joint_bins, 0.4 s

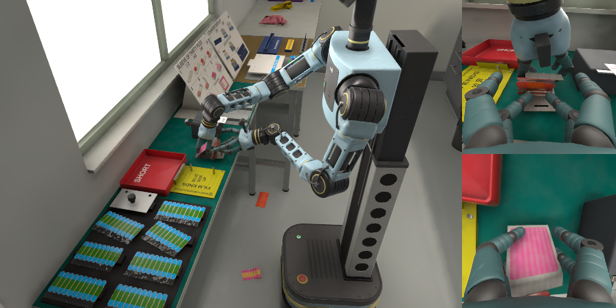R joints 47 5 -52 68 19 -94 133, 571 -76 834, 26 -19 -95, -3 -98 19, 40, tips 18 -28 130, 19 28 131, -19 26 131, -19 -28 131. L joints 7 3 -58 94 -58 -57 163, 493 -53 866, 95 -10 -29, -9 -100 3, 110, tips 19 63 131, 19 -63 131, -19 -18 132, -19 18 131. Torso joints 712. Base. Camera 335 1083 1675, 9 -79 -60, -100 -8 -3

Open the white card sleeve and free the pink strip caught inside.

128 128 128 128 128 128 128 97 129 127 128 128 128 128 128 130 129 128 128 128 128 128 128 128 128 128 128 251 128 128 128 128 128 128 128 128 128 128 128 128 128 128 128 128
